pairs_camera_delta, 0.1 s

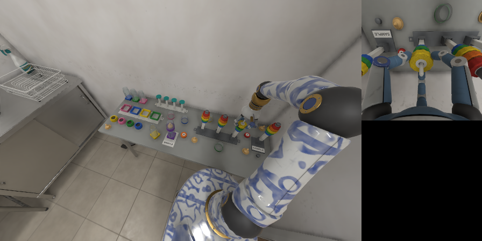R 369 19 722, -1 60 80, -66 -60 45, 48, tips 0 -32 146, 27 15 146, -29 16 146. Base. Camera 1592, 0 -59 -80

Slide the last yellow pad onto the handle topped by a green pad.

position x=-1 y=+8 z=+10 rotation rx=+0.1 ry=+0.0 rz=-0.1 grip=-15 thumb thumb_x=+0 thumb_y=+4 thumb_z=-2 index index_x=-6 index_y=-3 index_z=-2 middle middle_x=+5 middle_y=-3 middle_z=-1
